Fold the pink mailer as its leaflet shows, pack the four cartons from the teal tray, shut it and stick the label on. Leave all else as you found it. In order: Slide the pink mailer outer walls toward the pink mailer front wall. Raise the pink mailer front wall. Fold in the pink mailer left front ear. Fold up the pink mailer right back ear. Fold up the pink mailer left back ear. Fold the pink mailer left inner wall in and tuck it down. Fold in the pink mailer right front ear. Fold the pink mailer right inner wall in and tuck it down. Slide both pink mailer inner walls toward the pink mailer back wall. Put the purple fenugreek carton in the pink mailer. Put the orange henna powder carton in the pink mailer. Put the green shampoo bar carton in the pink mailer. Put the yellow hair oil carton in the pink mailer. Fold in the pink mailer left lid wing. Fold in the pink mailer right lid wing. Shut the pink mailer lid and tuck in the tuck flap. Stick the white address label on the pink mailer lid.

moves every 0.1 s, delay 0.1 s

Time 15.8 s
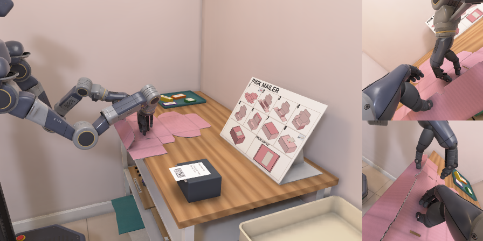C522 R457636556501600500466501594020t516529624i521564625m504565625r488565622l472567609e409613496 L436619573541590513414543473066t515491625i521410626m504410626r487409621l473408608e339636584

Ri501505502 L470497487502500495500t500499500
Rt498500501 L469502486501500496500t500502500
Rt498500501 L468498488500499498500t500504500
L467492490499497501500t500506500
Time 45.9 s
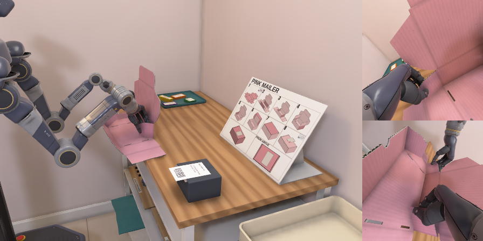C522 R456630550543590508479501598000t529534623i520543623m505537620r488547622l477548609e391629491 L437626605530595490411524461007t517463623i521445624m504437626r488437622l473435609e342636583

Ri497476484l498500500 Lt499502500i500498500
R499500500 Lt499502501i500497501
Rl501500500 L499499499t499503501i500496501
L498498499t499503501i500495501
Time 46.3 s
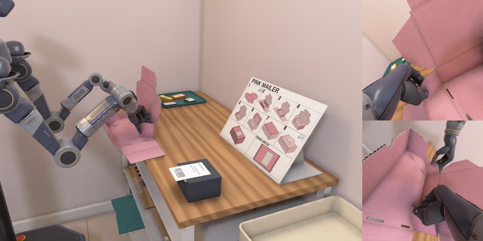C522 R456630550543590508479501598000t529534623i520543623m505537620r488547622l475548609e391629491 L436626605530595490411524461011t516466623i521442624m504437626r488437622l473435609e342636583

Lt499503501
Rt492535483l497501500
hold
hold
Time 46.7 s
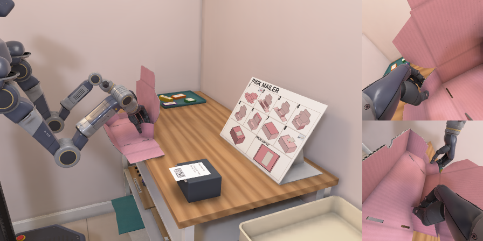C522 R456630550543590508479501598000t529534623i520543623m505537620r488547622l475548609e391629491 L436626605530595490411524461016t515469625i521438625m504437626r488437622l473435609e342636583

hold
hold
Ri497475483m501497497l500500501 L502499498t500494500i500503501m500505500r500506500l500505500
L505499497
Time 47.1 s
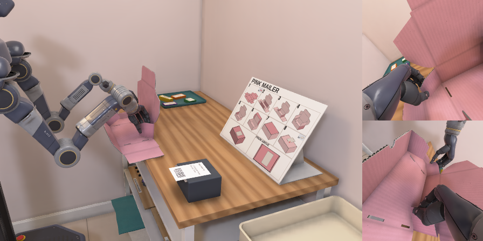C522 R456630550543590509479500598000t529534623i520543623m505537620r488547622l474548609e391629491 L436626605530595490411524461017t515469625i521438625m504437626r488437622l473435609e342636583

L506500497t500494500i500505500m500505500r500506500l500505500
L504500497t500494500i500507500m500506500r500506500l500505500
L502499498t500494500i500507500m500505500r500506500l500505500
Rm500498499 L501499500t500499499i500501499m500506499r500505500l500505500
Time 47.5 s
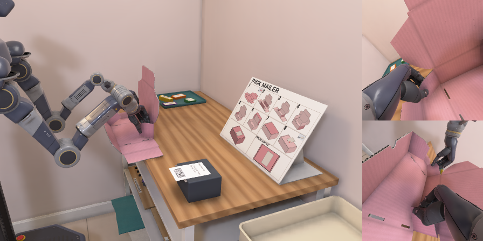C522 R456630550543590509479500598000t529534623i520542623m505537619r488547622l475548609e391629491 L439626604530595490411524461006t515463625i521442626m504443626r488444622l472441609e343635583

R500500500 L501500503t501489496i499507497m500502498r500505499l500506500
L502500507t503472488i499515494m500505497
R501500501 L503499509t505460478i498523489m500508495
R502500501t492534483i497474482m500497498l501500499 L504499509500501500500t505460475i498526487m500510494
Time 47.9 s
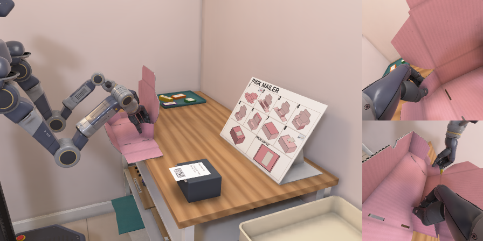C522 R456630550543590509479500598000t529534623i520543623m505537620r488547622l475548609e391629492 L440626606530595490411524461000t516458624i521443626m504447625r487450621l472448609e345634585

R502500500l498501500 L504500509t505462477i497526487m501512493
R502500499501499500500 L503499509t505464478m502513493
R502500499 L503498510t505464478m502514492e503497508
R503501499 L503499510
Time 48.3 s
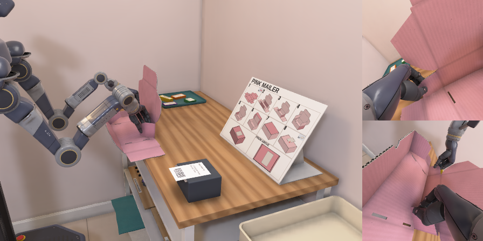C522 R457630551542590509478500598000t529534623i520543623m505538620r488547622l473549609e392628492 L442626609530595490411524462000t517456623i522444626m507446625r487451621l472448609e346633587

R502501498500501499500 L501499507
hold
Rm501494496
hold
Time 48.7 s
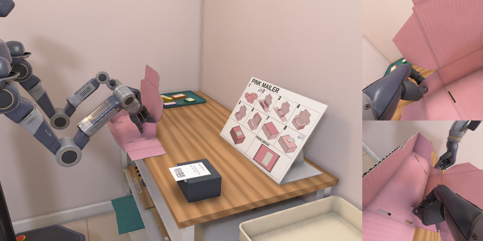C522 R458630551543590509478501598000t529534623i520543623m505539621r488547622l473549609e392628492 L443626611530595490411524462000t518456623i522444626m509446625r487451621l472448609e347633588

hold
Lt500480491i498513495m497508496
Lt500499500i500501500m500501500
Lt500502500i500499500m501499500r500498500l500498500
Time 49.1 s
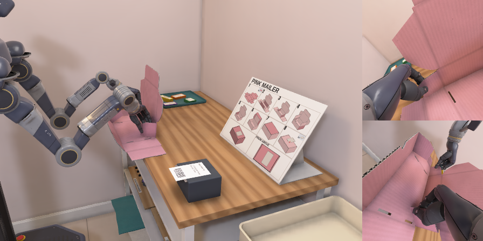C522 R458630551543590509478501598000t529534623i520543623m505539621r488547622l473549609e392628492 L443626611530595490411524462000t518457624i522443626m508446625r487451621l472448609e347633588

Rt493533484m501493495 Lt500503500i501498500m502497500r500497500l500497500
Lt499503499i500497499m501496499r500495500l500495500
Lt498509500i500493500m500493500r500492500l500492500
Lt497510500i499493499m498495500r500491500l500493500
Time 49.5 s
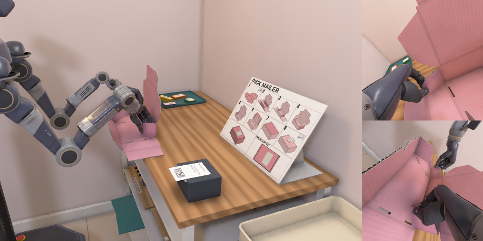C522 R458630551543590509478501598000t529534623i520542623m505537620r488547622l473549609e392628492 L443626612530595490411524462007t518462624i522440626m509441625r487446621l472443609e347633588

Lt497507501i499497500m497497501r500491500l500493500
Lm497499500l500494500
Li499502500m497500500
R498501500 L500500499497500501500
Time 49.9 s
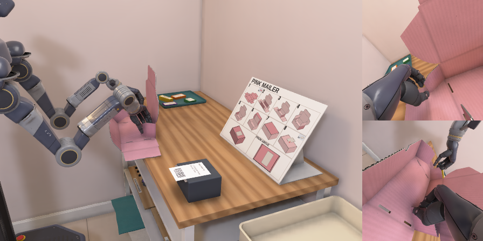C522 R458630550543590509479501598000t529534623i520542623m505537619r488547622l473549609e392628492 L443626612530595490411524462017t515469624i521436626m506438625r487437621l472435609e347633588

R498505499i497473481m500496497 L500500500493500502500
R497508499 L500499502490500502500m499500500
R497509499 L500499502489500502500
R498508498 L500499501492501502500
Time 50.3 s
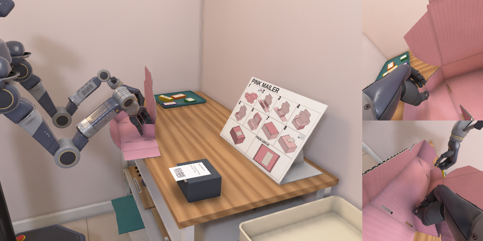C522 R457632551544590509479501598000t529534623i520542622m505536619r488547622l473549609e391629491 L443626612527594477410516459017t515469625i521437625m504438625r487437621l472434609e349631590

R498506498 L500500500496501501500
hold
hold
hold
R499504499 L503499497503504502500
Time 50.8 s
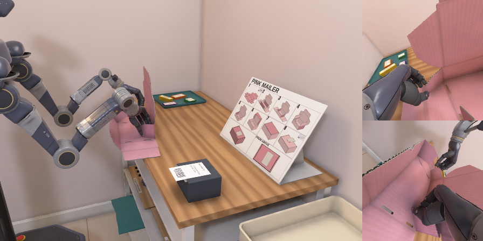C522 R457632550544589509479501598000t529534623i520542622m505536619r488547622l473549609e390630491 L443626612526593473410513459017t515469625i521437625m504438625r487437621l472434609e350630591

R500503499i497473480m500498498 L506499495505508504500
R501502499501498501500 L507499494506509505500
R501502499501496501500 L505499495506508505500
R502502499501495500500 L498498495504504503500
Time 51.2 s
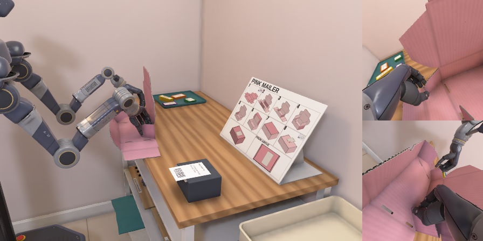C522 R457632551543590510476500597000t529534623i520542622m505536618r488547622l473549609e391629491 L445626610517596478405510470017t515469625i521437625m504438625r487437621l472434609e354627594

R503502499500495500500 L491498494502498502500
R503502499500495500500 L488499494502495502500
R503502499501495500500t492533485m500499500 L488500494502495501500
R503502499501495500500 L488500493502495501500
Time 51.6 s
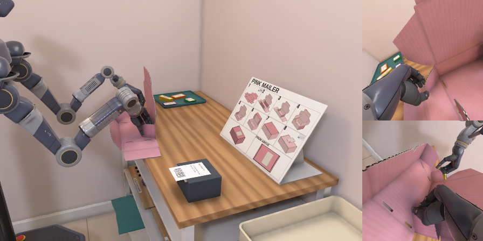C522 R458632551542590513469501595000t529534623i520542622m505535618r488547622l473549609e394628491 L441626609515597482406508468017t515469625i521437625m504438625r487437621l472434609e352629592

R503503499501495500500 L489499494502495501500
R501505499 L491499495501496501500
R500508498t491532486m500501501 L492500496500496501500
R500510498
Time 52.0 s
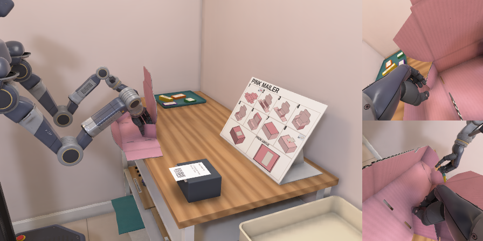C522 R458632551541590515464500593000t530534623i520541622m505535618r488547622l473549609e394627491 L437626606515598485408508462017t515469625i521437625m504438625r487437621l472434609e350631590

R500512498i497475482
R500513498t493537480i498483490
hold
Li501502500
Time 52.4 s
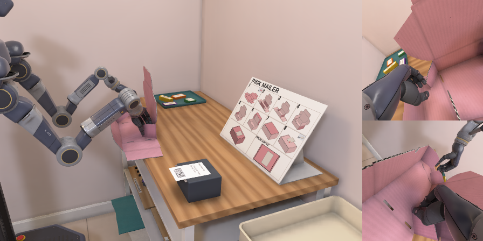C522 R458632551542590515465500593000t529535622i520543623m505536619r488547622l473549609e394627491 L436626606515598485409508460017t515469625i521436626m504438625r487437621l472434609e350631589

R499512500500499501500
R499511500 L501500499500501500500i501502499
R499510500 L504500499501507500500i500502499
R499509500 L508500500503513501500
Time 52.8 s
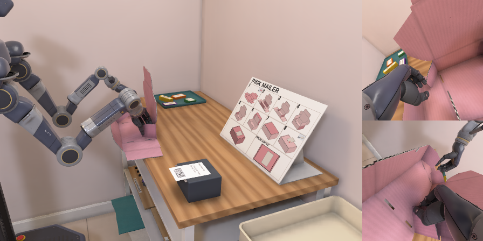C522 R459633550541590515464501593000t529537622i520544623m505536619r488547622l473549609e394627491 L437626606514598485408508462016t515469625i522438625m504438625r487437621l472434609e350630590

L509501501503516501500
L508501500503517501500
L503500494505516502500
L498500487508514503500i500499501
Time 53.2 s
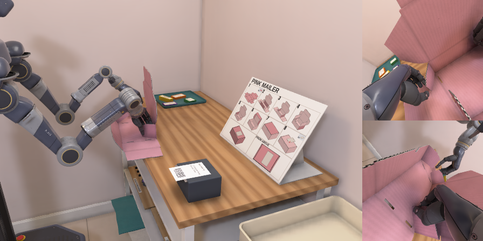C522 R459633550541590515464501593000t529537622i520544623m505536619r488547622l473549609e395627491 L440626606509599488401507486016t515469625i521438625m504438625r487437621l472434609e354627594

L497500481509510503500
L499500477509506503500
L502501475505501502500
L505502473501497501500i501498500
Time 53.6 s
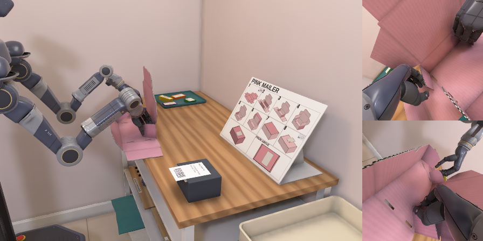C522 R459633550541590515464501593000t529537622i520544623m505536619r488547622l473549609e395627491 L439626601504600500400504498015t515469625i520440625m504438625r487437621l472434609e355627593

L507502472500493501500
L508501473501490500500i502494501
R497509501 L508501478501491496500i502492502
L506501483502494492500
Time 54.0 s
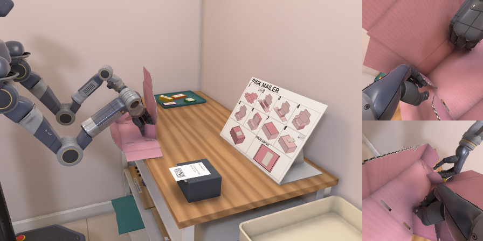C522 R459633550541590514465501594000t529536622i520544623m505536619r488547622l474549609e395627491 L441626592505600501401505485015t515469625i520441625m504438625r487437621l472434609e355628588

L505501485502496490500i502493501
L505501483502496490500
L506501486502497490500
L508502486503499490500
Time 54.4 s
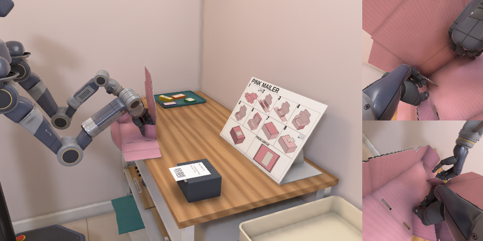C522 R459633550542590514465501594000t529536622i520544623m505536619r488547622l473549609e395627491 L443627588517598504404518477017t515469625i520437625m504438625r487437621l472434609e351632585

L508502489503499489500
L509502491503498489500i502496501
L511501496503498489500
L512501497503500489500i500500501
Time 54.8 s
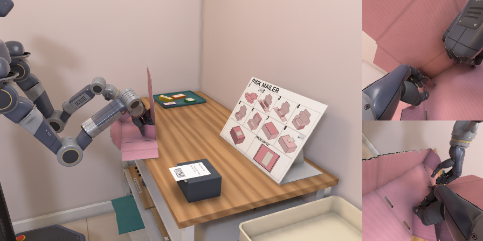C522 R459633550541590514465501594000t529537622i520544623m505536619r488547622l473549609e395627491 L448627583534593510410536476018t515469625i522434626m504438625r487437621l472434609e344635581

L508501499502500492500i500501500
Li499501500
Li499501500
L498500501499500501500i499501500
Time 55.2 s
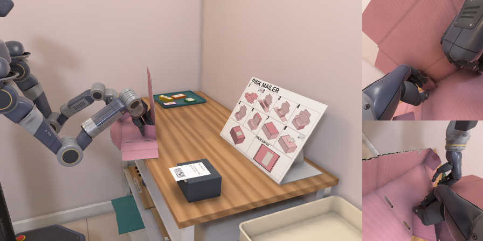C522 R459633550541590514465501594000t529537622i520544623m505536619r488547622l473549609e395627491 L452627583543590512413544477018t515469625i522435626m504438625r487437621l472434609e342636580

L494500502498500505500i499501500
L491499503498500509500
L489499504497500510500i500501500
R497507503 L488498505497500510500
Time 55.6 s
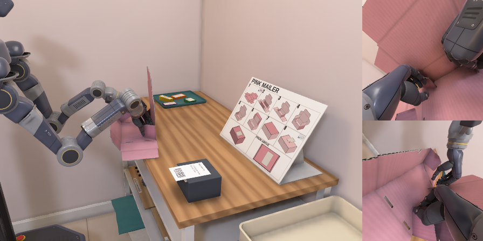C522 R459633550541590514465501594000t529537622i520544623m505536619r488547622l473549609e395627491 L449627584534593510410536476017t515469625i521437626m504438625r487437621l472434609e345635581

R498504503 L486493507i500501499
R499500503 L485485509499500502500
R500497502 L484474513
R501496501t492532483i497478487 L486466515
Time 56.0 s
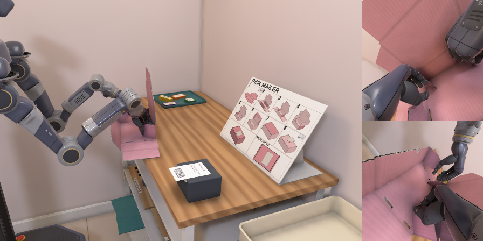C522 R459632551541590514464501593000t529538621i520546624m505536619r488547622l473549609e395627491 L442623587527596507408528475016t515469625i521438625m504438625r487437621l472434609e348634584

R501497500i497477487m500498499 L491476509
hold
hold
hold
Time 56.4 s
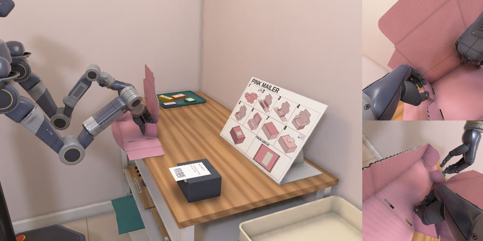C522 R459631551541590515464501593000t529538621i521546624m505537620r488547622l473549609e396626492 L439615591527596507408528475016t515469625i521438625m504438625r487437621l472434609e351632585

hold
hold
hold
R499499499
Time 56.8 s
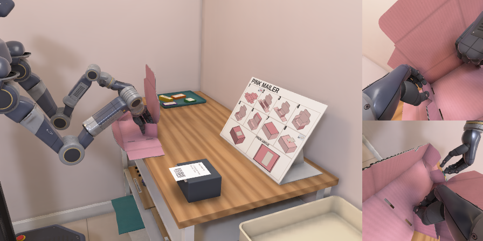C522 R459631551541590515464501593000t529538621i521546624m505537620r488547622l473549609e396626491 L439615591527596507407528475016t515469625i521438625m504438625r487437621l472434609e351632585

hold
R499500499m500497497
hold
hold
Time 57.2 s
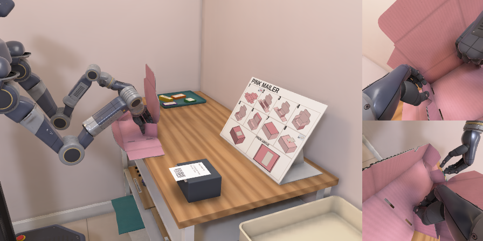C522 R459631551541590515464501593000t529538621i521546624m505537620r488547622l473549609e396626491 L439615591527596507407528475016t515469625i521438625m504438625r487437621l472434609e351632585

R499500500501498500500 L494498509498502503500
R500500500501495500500 L489498519496503506500
R500500500501494500500 L488502522496504506500
R500500500501495500500 L490508520496504506500
